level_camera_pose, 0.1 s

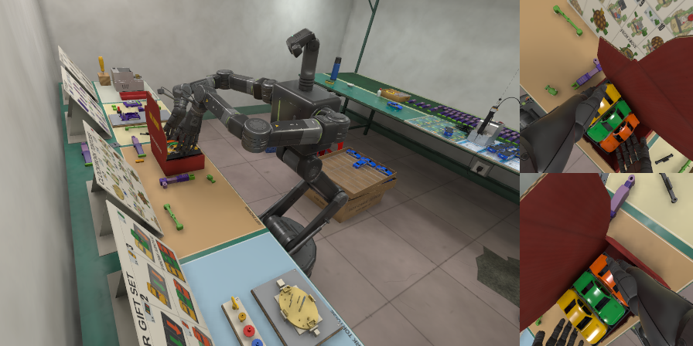R -323 595 1173, 34 36 -87, -47 87 18, 29, tips 55 104 74, 27 144 96, 4 153 102, -18 144 98, -40 123 85. L -291 544 1117, -57 58 58, -5 -73 68, 29, tips 55 -104 75, 27 -144 97, 5 -153 103, -17 -144 98, -40 -123 85. Base. Camera 720, 7 54 84, 99 -12 0
R419649543534536413453587518029t500500500i500500500m500500500r500500500l500500500 L427636529443558558495427568029t500500500i500500500m500500500r500500500l500500500 B500500500

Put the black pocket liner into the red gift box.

R421650541534537414452586518014m501486514r502485513 L426637533442555561497424565014i500501501m500513512r499512511l501500500
